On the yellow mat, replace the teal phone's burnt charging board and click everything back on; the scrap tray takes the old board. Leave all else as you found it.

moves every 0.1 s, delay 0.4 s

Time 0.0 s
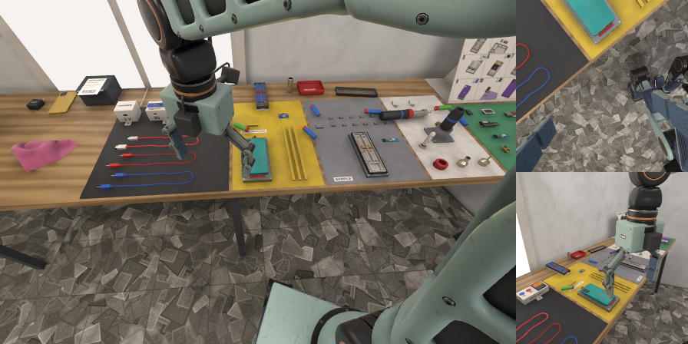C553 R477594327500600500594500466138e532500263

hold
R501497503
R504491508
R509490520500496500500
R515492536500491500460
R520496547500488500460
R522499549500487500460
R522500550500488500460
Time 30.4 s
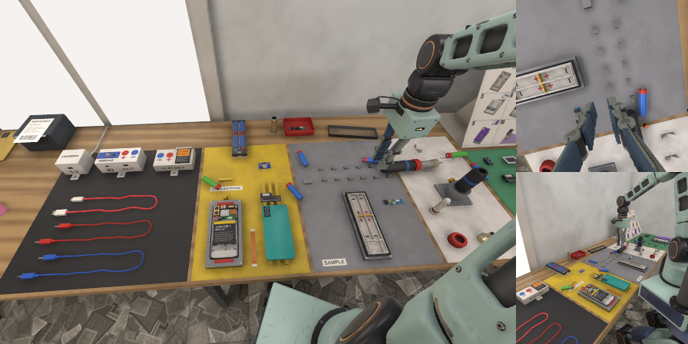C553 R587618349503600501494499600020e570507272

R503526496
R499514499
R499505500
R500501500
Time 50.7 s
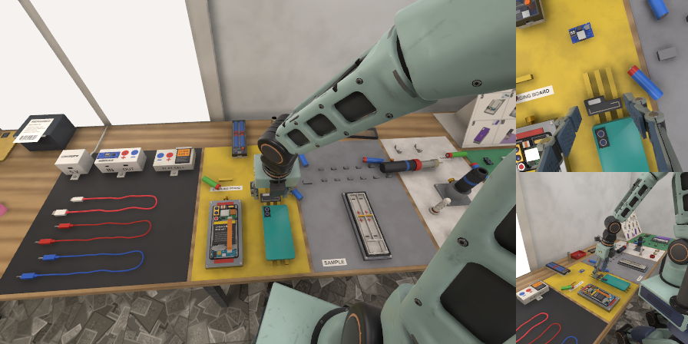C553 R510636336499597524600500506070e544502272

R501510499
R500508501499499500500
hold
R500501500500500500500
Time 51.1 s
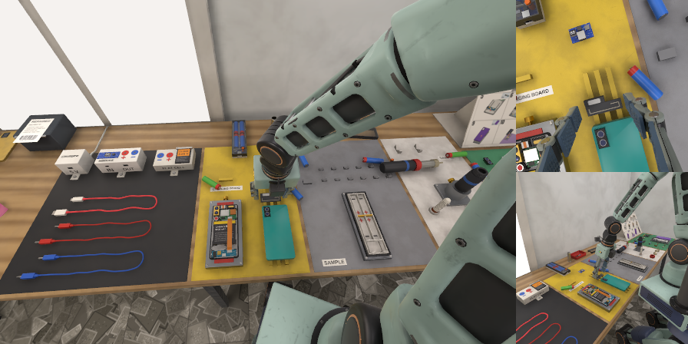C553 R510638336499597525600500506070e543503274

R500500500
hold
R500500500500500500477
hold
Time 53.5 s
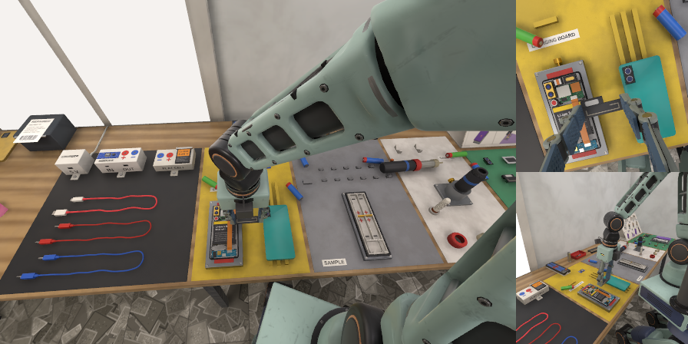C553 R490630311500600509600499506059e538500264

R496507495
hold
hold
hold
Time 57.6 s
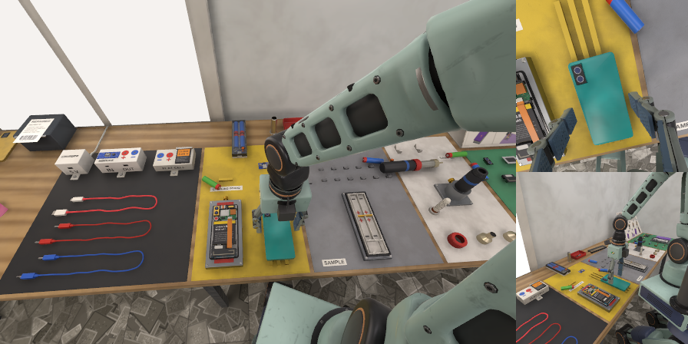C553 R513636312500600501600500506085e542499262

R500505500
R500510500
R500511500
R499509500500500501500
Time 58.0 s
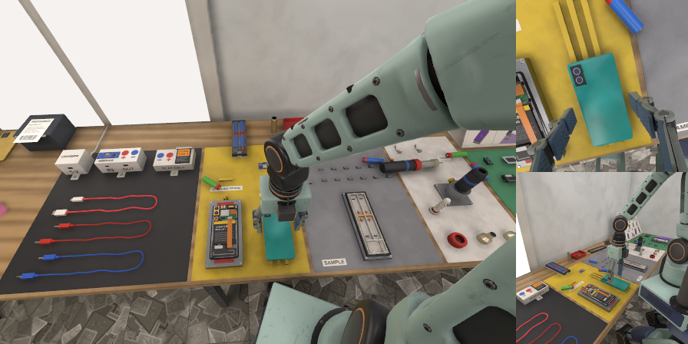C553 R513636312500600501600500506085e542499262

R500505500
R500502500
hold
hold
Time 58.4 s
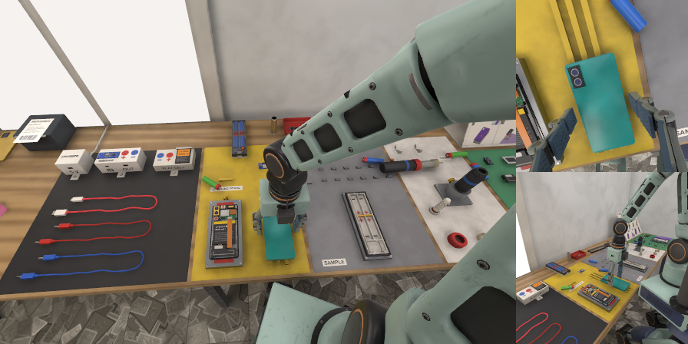C553 R513640312500600501600500506085e544500266

R500500500500500500475
hold
hold
hold
hold
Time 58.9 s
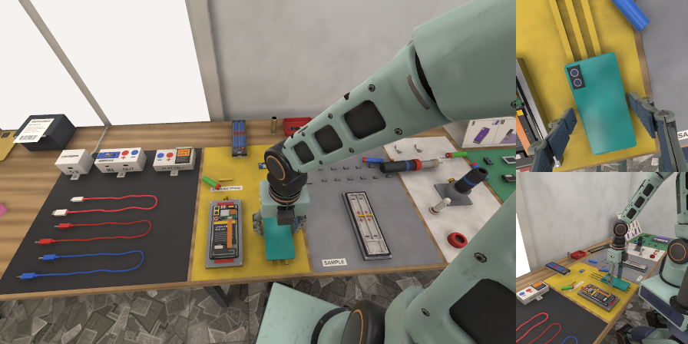C553 R513641312499600501600501506085e545501268

hold
hold
hold
R501493500
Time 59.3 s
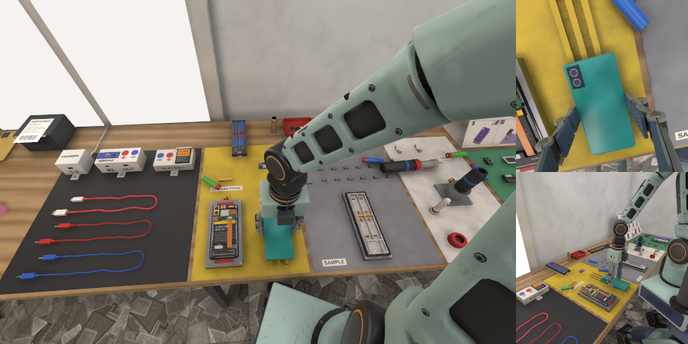C553 R513641312499600501600501506072e545501268

R500486500
R494482500
R486482501
R473485500500500499500
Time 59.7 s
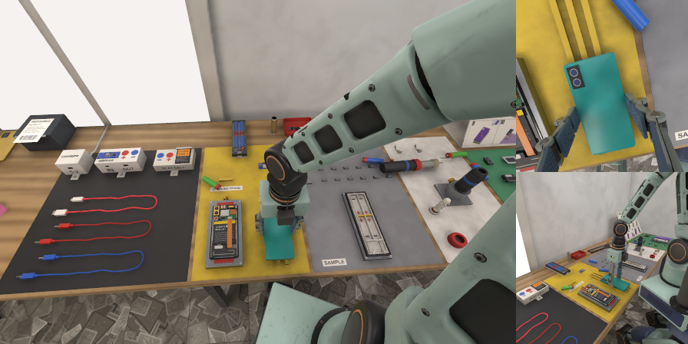C553 R513639312499600501600501506072e544500266

R461491500
R453496500e503506529
R453500500e501509535
R455503500e494510535
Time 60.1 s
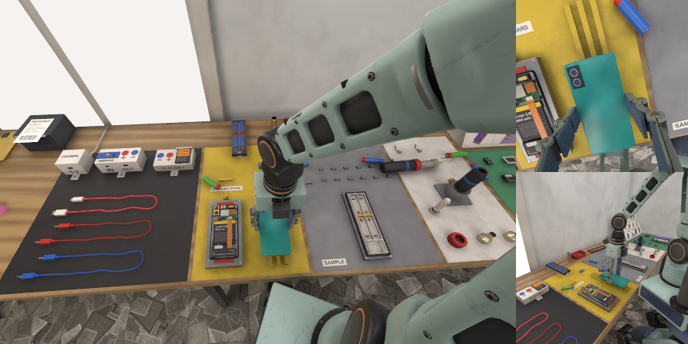C553 R509633312500600501600500506072e541499260

R458505500e489511532
R471507500e489509524
R485508500e493506514
R494505500e497503506
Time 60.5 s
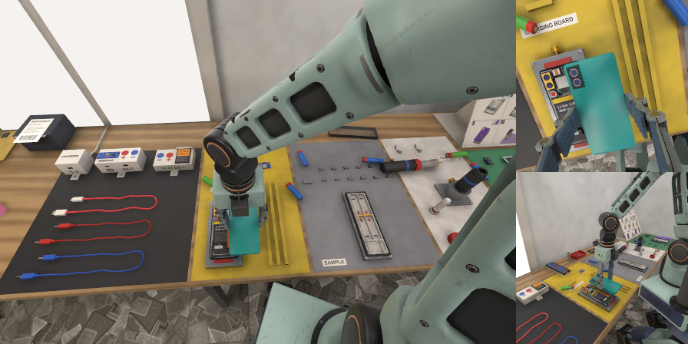C553 R489631312501600501600499506072e541501270

Re500501501
hold
hold
R501503500
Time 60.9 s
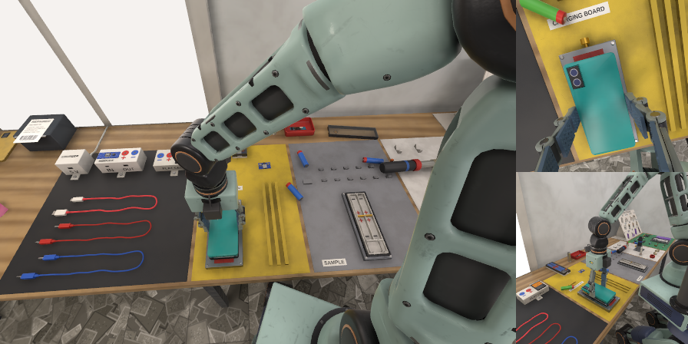C553 R478634312500600501600500506072e536506282

R501505500
R501506499
R501506499
R500505500
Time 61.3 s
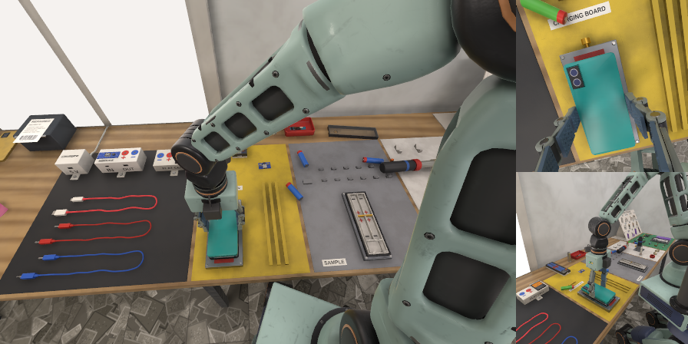C553 R478634312500600501600500506072e536506282

R500505500
R500508500
R500512499
R500515499
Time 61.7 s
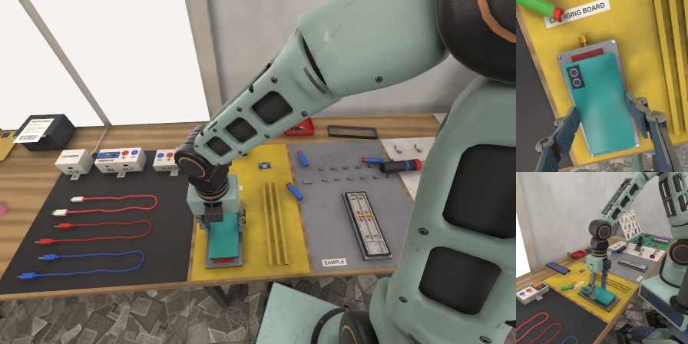C553 R478637312500600501600500506072e536507283

R501516500
R501517500
R501515500
R500508500
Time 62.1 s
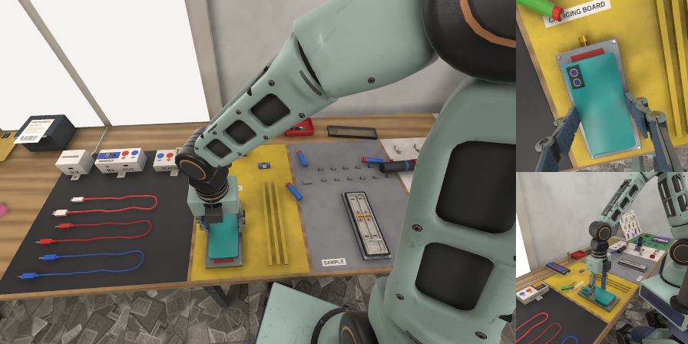C553 R477638312500600502600500506072e535507285

R500501500
R500500500
hold
hold
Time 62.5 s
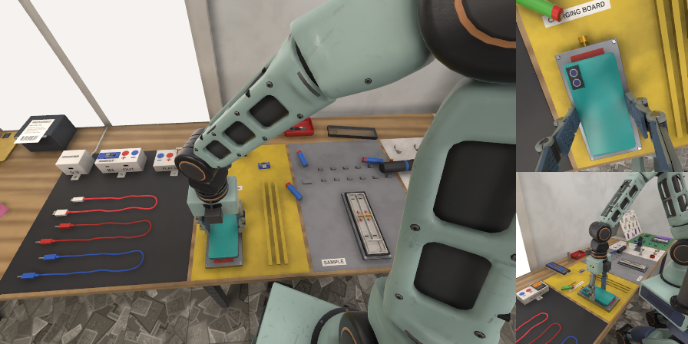C553 R478638312500600502600500506072e535507285

R500500500499499500516
hold
hold
R500500500500500500500
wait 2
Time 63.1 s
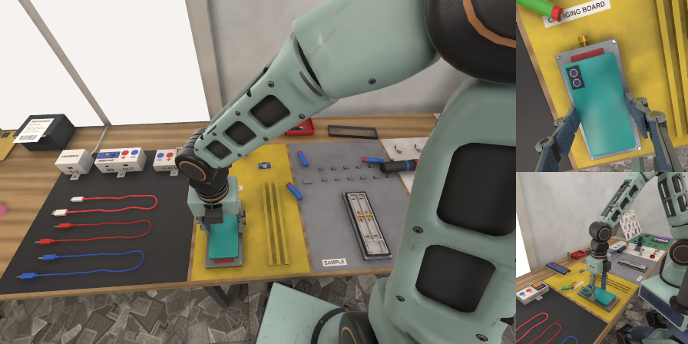C553 R478638312500600502600500506076e535507284

Re505502505
Re510505510
Re512506514
Re513507515
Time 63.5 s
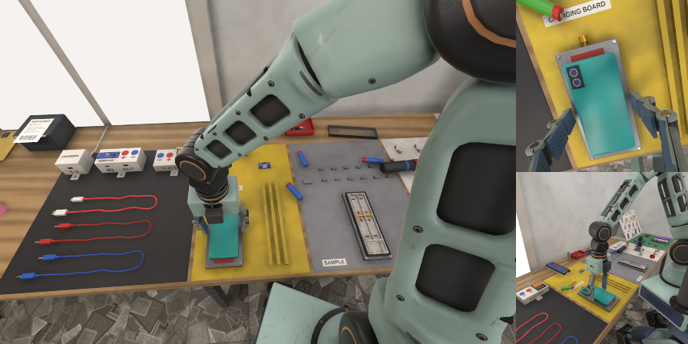C553 R478638312500600502600500506088e535507284

R500498500e513507513
R500491500e511502502
R499481500e509494490
R500467498e510487477
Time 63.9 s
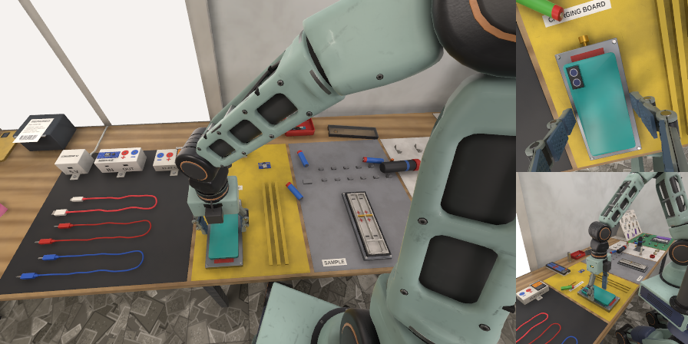C553 R478638312500600502600500506088e538509288

R501457494e511483466
R501454486e511483458
R501460479e511487460
R502472480e509492471
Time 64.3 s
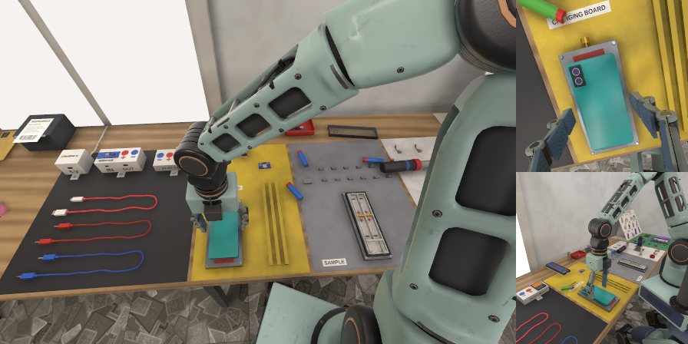C553 R478634312500600502600500506088e543509289

R502483485e508495484
R501493492
hold
hold
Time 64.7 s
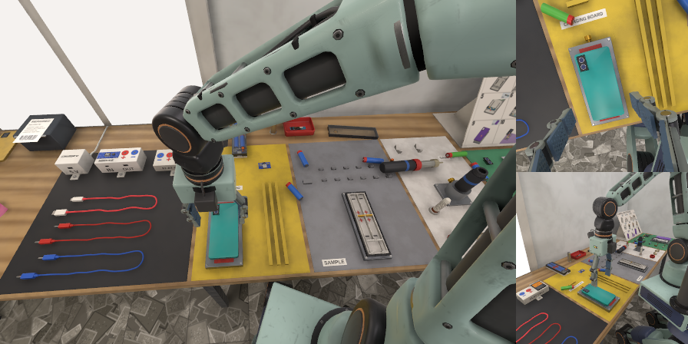C553 R478615306500600502600500507088e548502272

hold
hold
hold
hold
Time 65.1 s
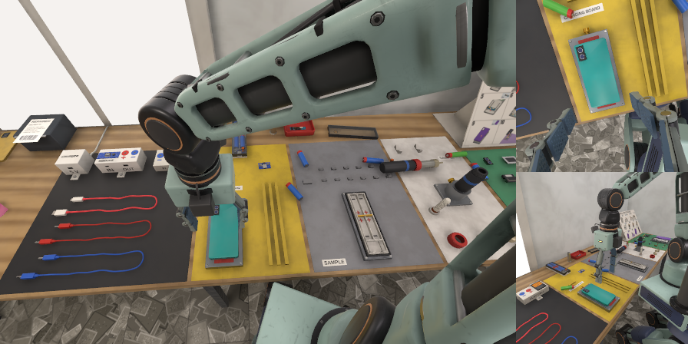C553 R479611302500600501600500507088e550501268

hold
hold
hold
hold
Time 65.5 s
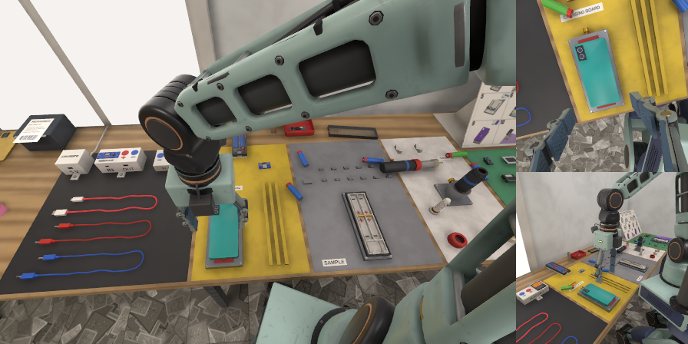C553 R479611302500600501600500507088e550501268

hold
hold
hold
hold
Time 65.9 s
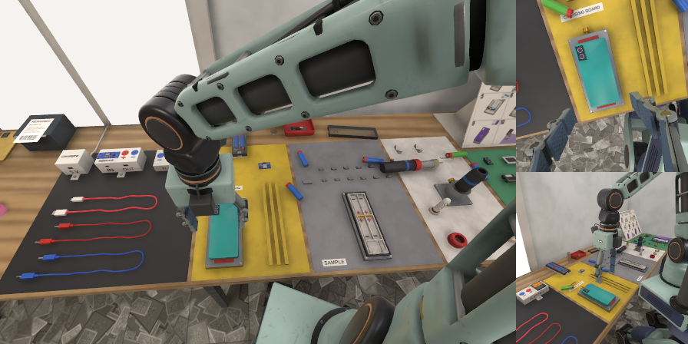C553 R479611302500600501600500507088e550501268

done
